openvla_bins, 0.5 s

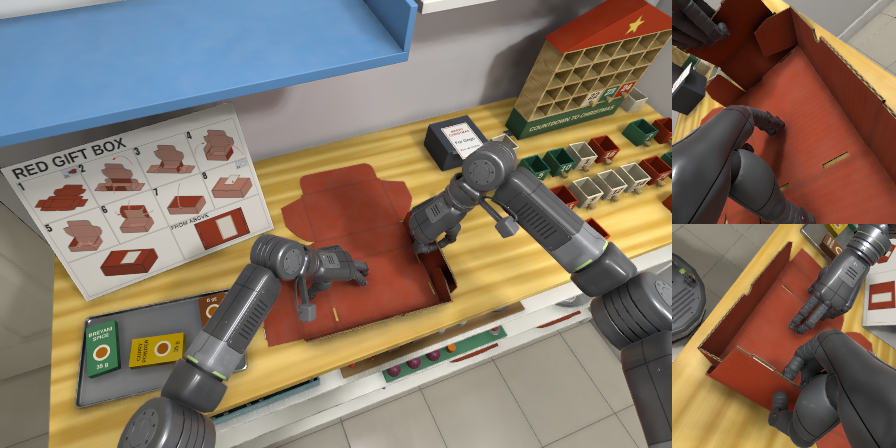R 198 49 808, 22 49 85, -94 35 4, 0, tips 18 31 109, 20 46 105, 6 45 62, -10 43 56, -22 41 51. L 2 135 851, -1 50 86, -94 29 -18, 96, tips 15 12 122, 23 -106 124, 6 -107 125, -10 -40 66, -22 -39 60. Base. Camera 795, 2 -56 -83

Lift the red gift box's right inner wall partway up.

182 123 150 111 77 162 0 128 128 128 128 128 128 128 128 128 128 128 128 128 128 128 128 128 128 128 128 128 232 128 128 128 128 128 128 128 129 128 128 128 128 128 128 128 128 128 128
